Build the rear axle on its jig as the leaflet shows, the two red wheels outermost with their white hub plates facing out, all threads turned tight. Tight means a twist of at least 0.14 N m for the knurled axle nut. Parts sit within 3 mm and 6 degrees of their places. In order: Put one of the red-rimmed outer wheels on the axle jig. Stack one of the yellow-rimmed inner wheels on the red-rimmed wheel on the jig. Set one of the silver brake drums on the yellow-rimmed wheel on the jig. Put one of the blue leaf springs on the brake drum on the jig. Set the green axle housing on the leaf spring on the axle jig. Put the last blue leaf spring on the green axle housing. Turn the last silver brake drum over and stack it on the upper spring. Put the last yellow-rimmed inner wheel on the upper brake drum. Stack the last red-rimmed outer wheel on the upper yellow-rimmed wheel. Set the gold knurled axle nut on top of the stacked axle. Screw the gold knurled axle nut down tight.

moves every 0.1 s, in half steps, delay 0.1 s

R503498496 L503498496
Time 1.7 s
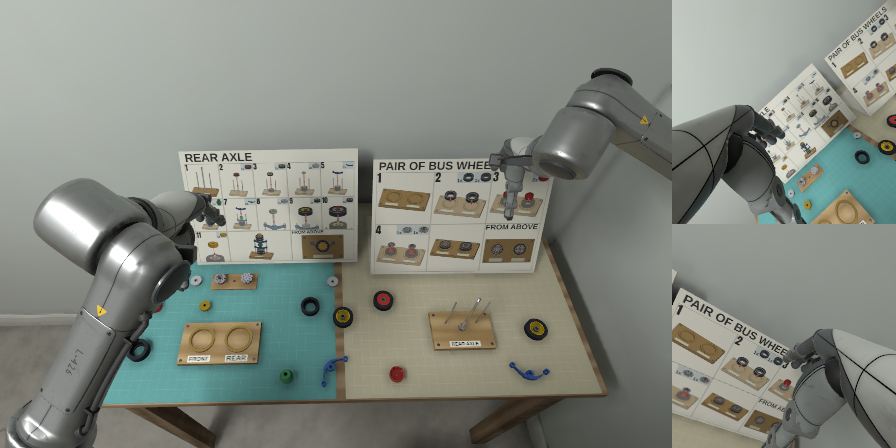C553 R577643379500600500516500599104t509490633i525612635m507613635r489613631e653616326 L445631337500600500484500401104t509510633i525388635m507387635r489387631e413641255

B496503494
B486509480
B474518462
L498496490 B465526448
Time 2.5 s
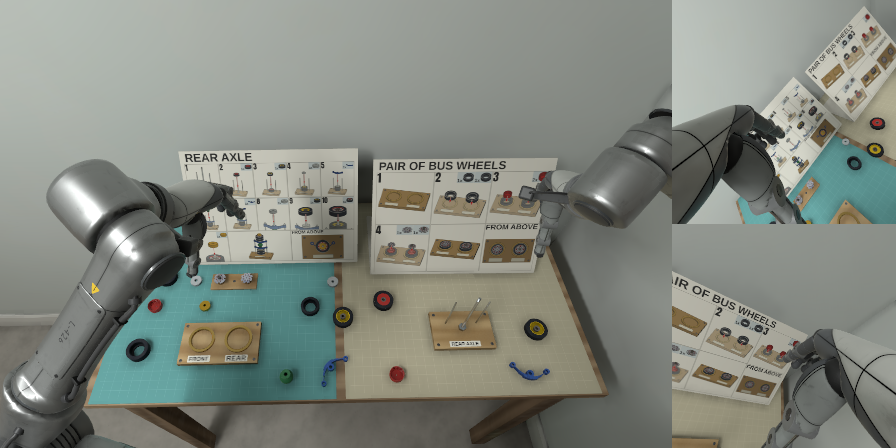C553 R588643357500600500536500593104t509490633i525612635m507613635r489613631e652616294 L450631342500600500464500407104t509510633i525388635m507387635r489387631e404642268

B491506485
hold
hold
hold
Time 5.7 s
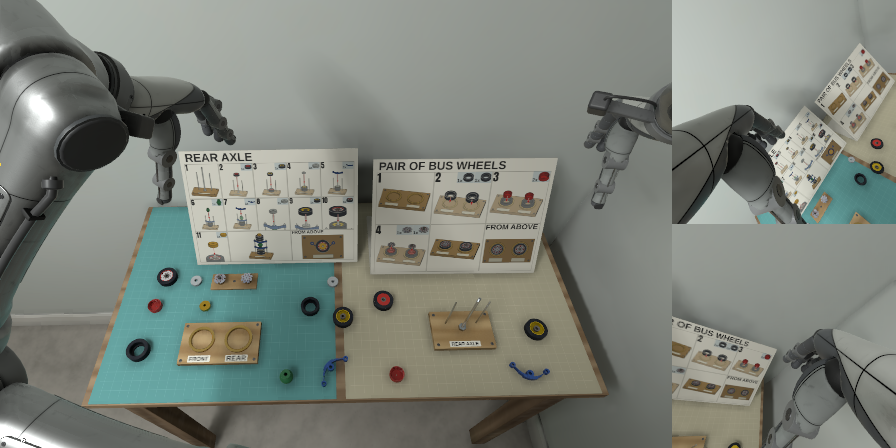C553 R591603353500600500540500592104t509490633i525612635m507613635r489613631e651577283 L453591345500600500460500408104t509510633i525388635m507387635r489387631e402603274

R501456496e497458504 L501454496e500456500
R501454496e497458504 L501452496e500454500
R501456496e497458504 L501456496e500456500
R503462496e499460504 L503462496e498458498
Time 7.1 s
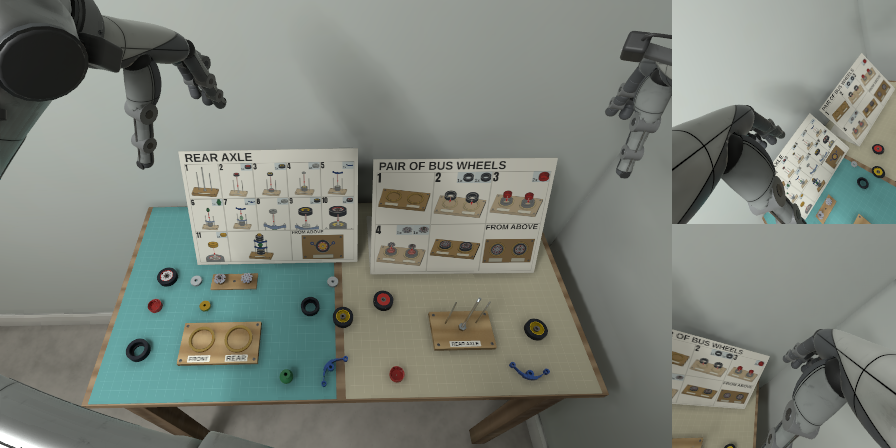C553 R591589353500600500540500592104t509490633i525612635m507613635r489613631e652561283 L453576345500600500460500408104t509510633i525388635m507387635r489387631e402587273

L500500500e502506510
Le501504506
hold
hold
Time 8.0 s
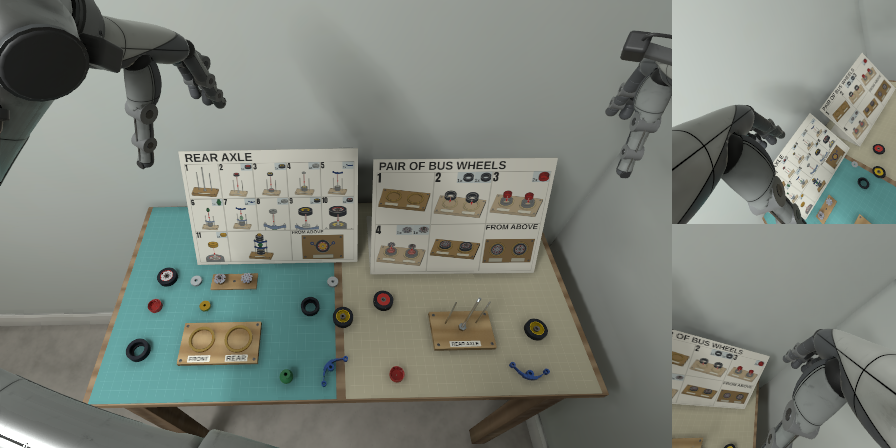C553 R591588353500600500540500592104t509490633i525612635m507613635r489613631e652561283 L453577345500600500460500408104t509510633i525388635m507387635r489387631e402588274

hold
L501496494
hold
hold
Li499500500m500504500
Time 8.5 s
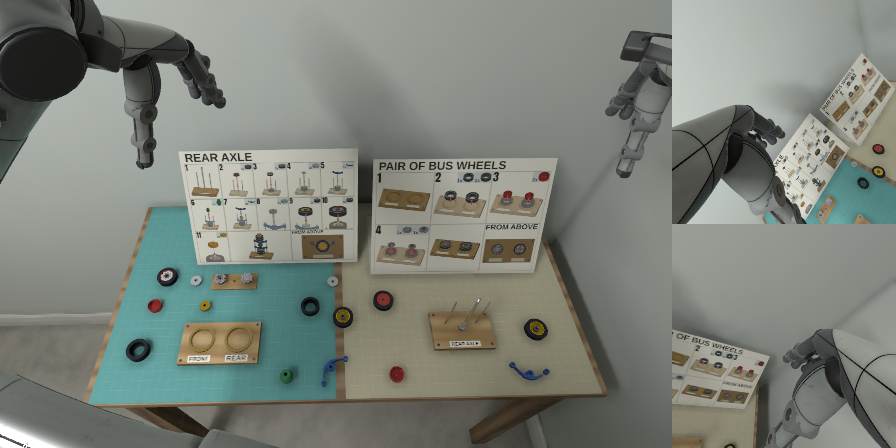C553 R591588353500600500540500592104t509490633i525612635m507613635r489613631e652561283 L453576345500600500460500408104t509510633i525388635m507387635r489387631e402588274

Li497500500m499525496r499517501
Li494500500m499554477r499546491
Li493500500m500557458r500566460
Lm501536454r501550443
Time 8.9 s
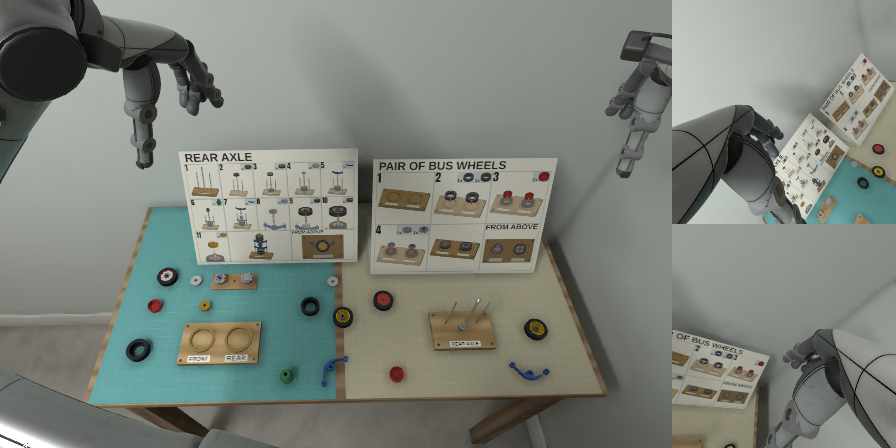C553 R591588353500600500540500592104t509490633i525612635m507613635r489613631e652561283 L453577345500600500460500408086t509510633i520388635m506429623r488420628e402588274

Lm501513471r502522452
Lm501503489
Lm500501494r500500493
L503498496t500497501i499501501
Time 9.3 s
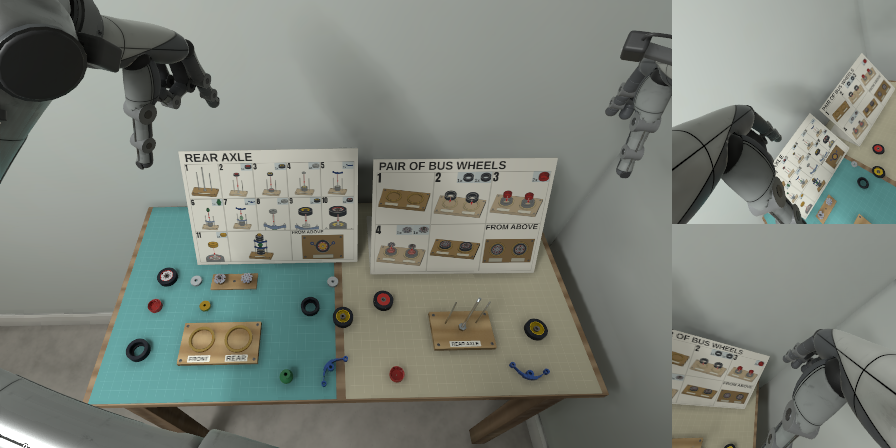C553 R591588353500600500540500592104t509490633i525612635m507613635r489613631e652561283 L453576345500600500460500408073t509510633i517389635m507453585r489457573e402588274

L508512499500500498500t501494501i499505501
L516532500499500496500t501491501i499508501
L526558504497498491500t502490500i500509500
L533580509496498489500t501491500i500510500
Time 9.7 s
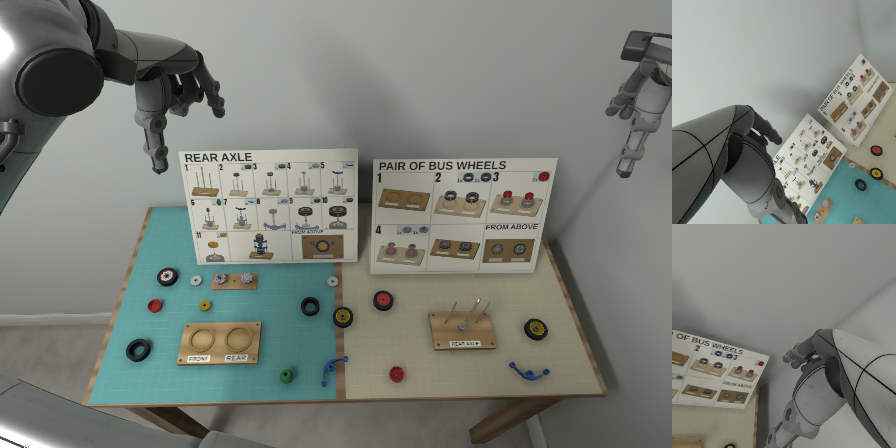C553 R591588353500600500540500592104t509490633i525612635m507613635r489613631e652561283 L455581345502600499460500408062t510502634i516396636m506453581r489457571e402589274

L541594510494498487500t501491500i500510500
L543600511494498485500t502491500i500510500e492528474
L545604511496498483500t500500499i500501500
L545604509496498483500t500489500i501511500m500500498r500499498
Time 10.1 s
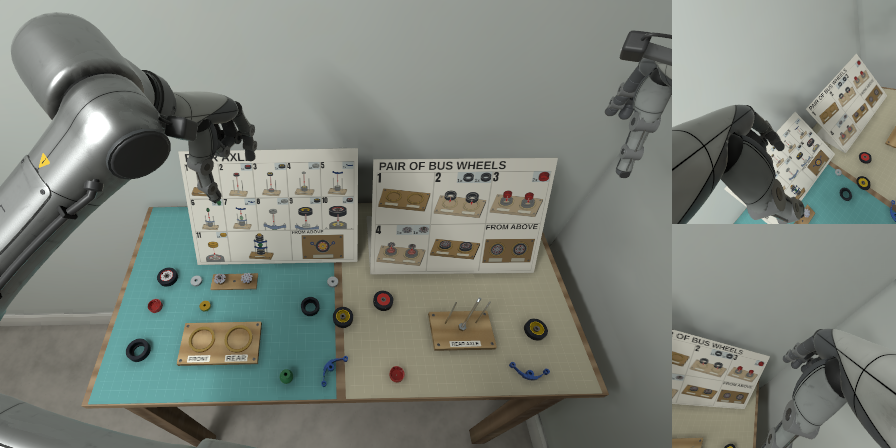C553 R591589353500600500540500592104t509490633i525612635m507613635r489613631e652561283 L464602348511599494462499408044t512491634i516409636m506453581r489457571e400596269

L543602509496496485500t500501500i500501500m500500499r501500500
L543602511494496485500t501496500i500503499
Re497502504 L545604513496498485500t500499500m500500501r500500501e499510496
L543604513496498483500e500504502
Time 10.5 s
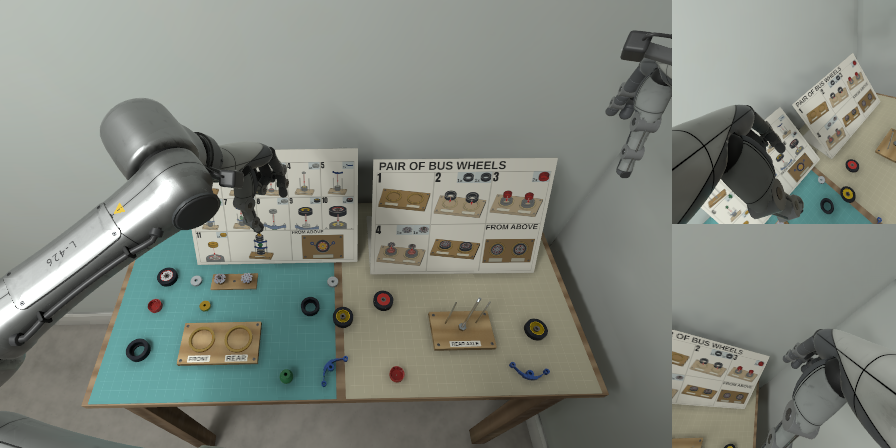C553 R591588353500600500540500592104t509490633i525612635m507613635r489613631e652561283 L473624351522597490463499407040t512489634i516412635m506453579r490457571e399601266

L543604511496496483500
L543604511496496485500
L543602511498496486500
L543602511498496486500
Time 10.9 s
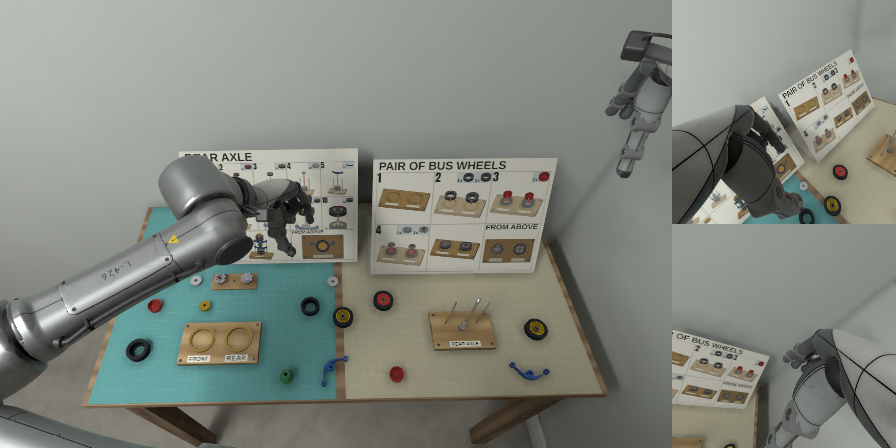C553 R591588353500600500540500592104t509490633i525612635m507613635r489613631e652561283 L483646354532594487465499406038t512487634i516412635m506453580r489456571e399601268

L543604511496496483500
L543604513496498483500
L541604512498496486500e517584535
L543604513498496486500e521618523
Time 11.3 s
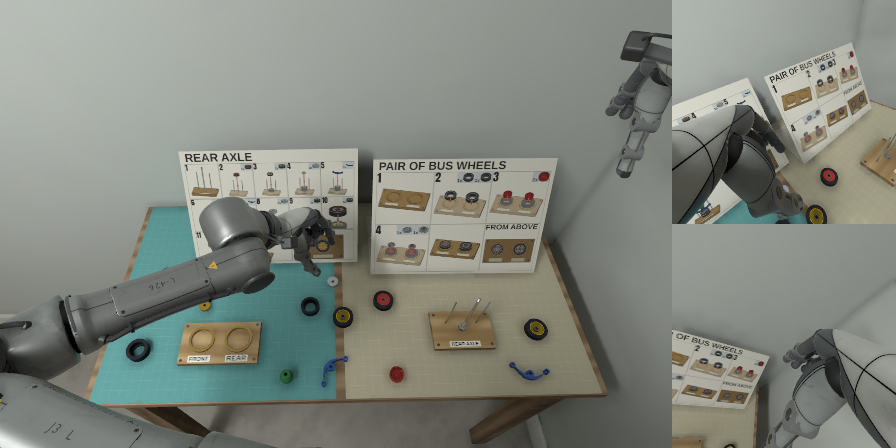C553 R591588353500600500540500592104t509490633i525612635m507613635r489613631e652561283 L492669357542589484466499406038t512487634i516412635m506453580r489456571e402605276

L545604511496496483500e530636515
L545602511496496485500
L549602513498496486500
L552600514498498486500
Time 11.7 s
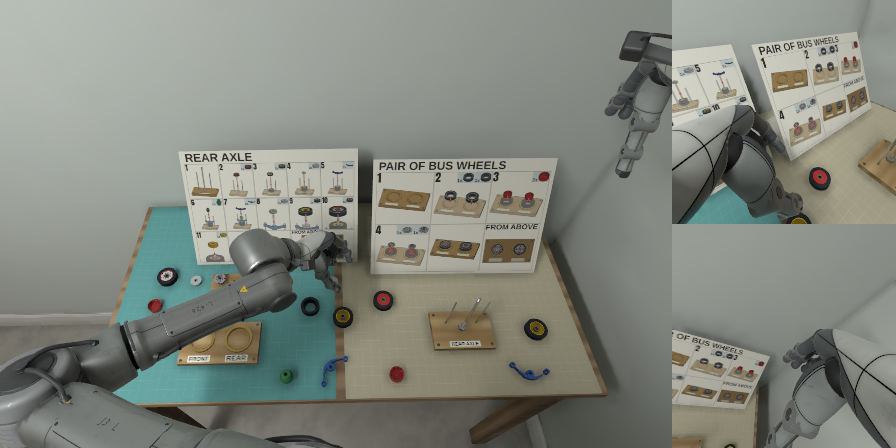C553 R591588353500600500540500592104t509490633i525612635m507613635r489613631e652561283 L502691360552583482468499405038t512487634i516412635m506453580r489456571e407630280

L550588514498498488500
L547574513498496490500
L537554510497496491500
L525536506499498496500
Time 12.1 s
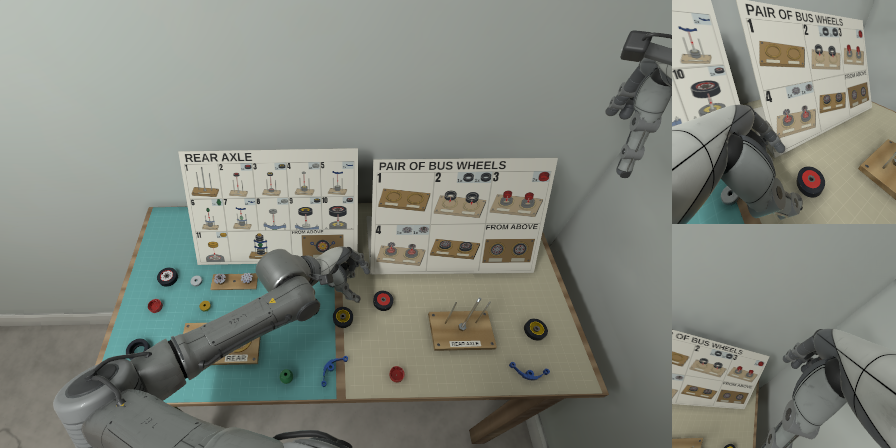C553 R591588353500600500540500592104t509490633i525612635m507613635r489613631e652561283 L513708363560578480470499405038t512487634i516412635m506453580r489456571e417650282

L512518502
hold
L500498498
hold
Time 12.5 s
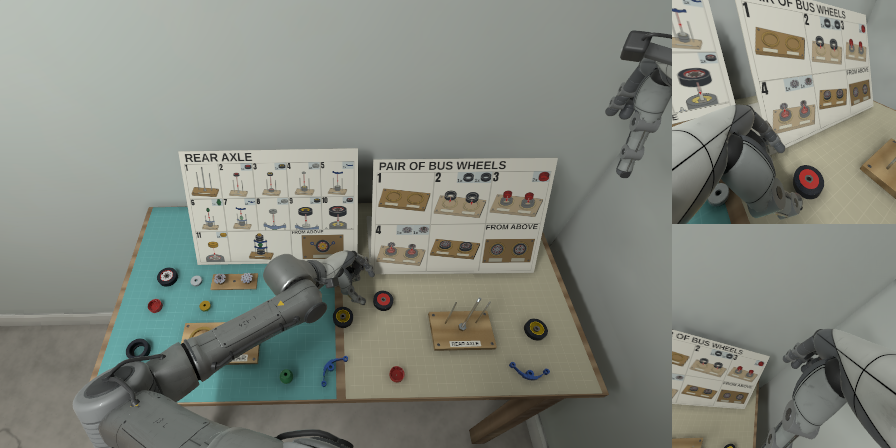C553 R591588353500600500540500592104t509490633i525612635m507613635r489613631e652561283 L515712364561577480470500405038t512487634i516412635m506453580r489456571e421654283

hold
L502498498500500498500
L507500497
L517508493
L528516488
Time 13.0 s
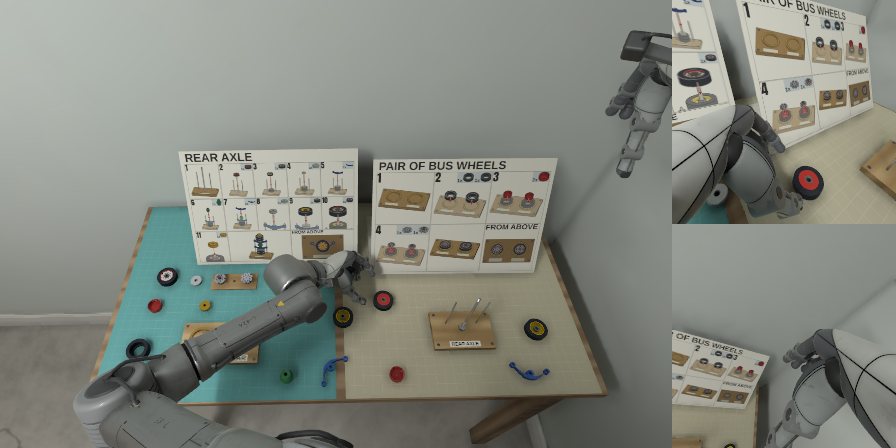C553 R591588353500600500540500592104t509490633i525612635m507613635r489613631e652561283 L515712364562576480470500405038t512487634i516412635m506453580r489456571e421655283

L539522486
L539526486
L532526487
L522524491
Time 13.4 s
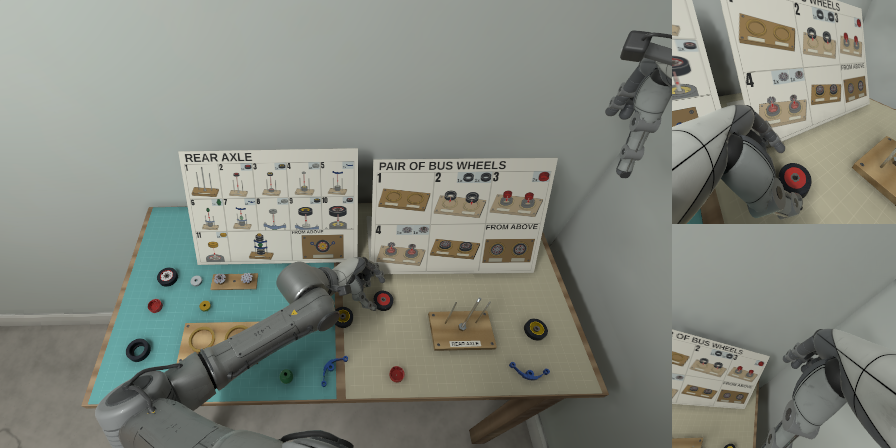C553 R591588353500600500540500592104t509490633i525612635m507613635r489613631e652561283 L522717362562576480470500405038t512487634i516412635m506453580r489456571e426662282

L511522494
L505518495i500503501
L503510496t501496500i500505501
Lt501493500i500505500
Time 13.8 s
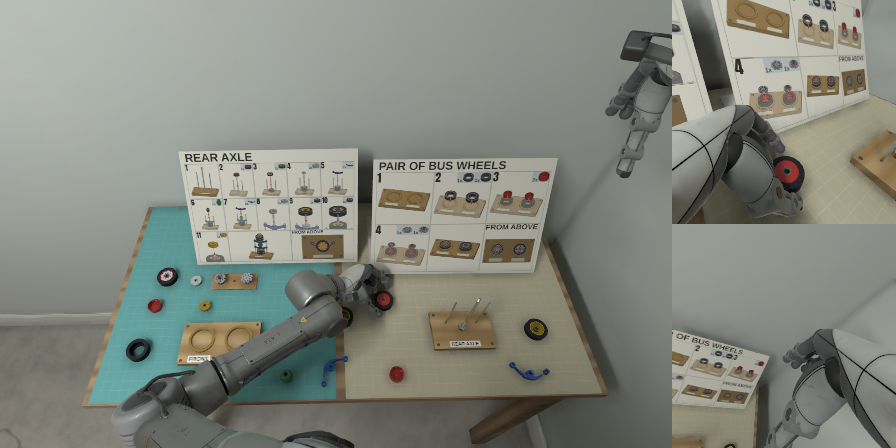C553 R591588353500600500540500592104t509490633i525612635m507613635r489613631e652561283 L525722361562576480470500405038t512487634i516412635m506453580r489456571e429666281

L500500498t502491500i500505500
Lt501492500i500505500
Lt500499500i500505500
Lt500501500i500502500
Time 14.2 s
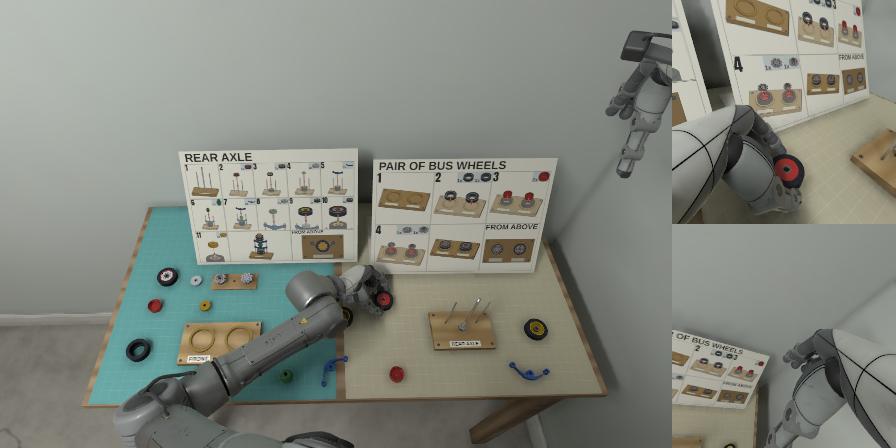C553 R591588353500600500540500592104t509490633i525612635m507613635r489613631e652561283 L525723361562576480470500405029t513481634i516418636m507453580r489456571e430667281

L500494498t500495499i501507499m500500499r500500499
L500484498t500488498i501513498m500500496r500500497
L503466496t501485497i502515497
L505444495t501485497i501514497m500500497r500500497
